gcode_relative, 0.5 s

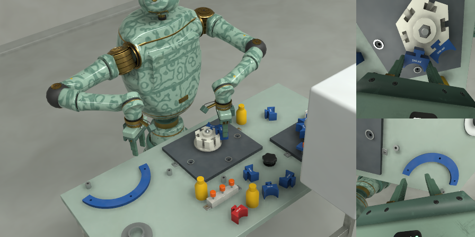R 335 -404 149, 0 -1 -100, 38 -92 0, 48. L 431 -33 67, -1 -1 -100, -80 60 0, 54. Base. Camera 1456 -1113 1244, -62 51 -59, 68 73 -8

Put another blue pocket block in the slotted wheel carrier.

T2 G91 G1 X0.4 Y0.1 Z-11.3 A0.0 B0.0 C0.0 S44.1
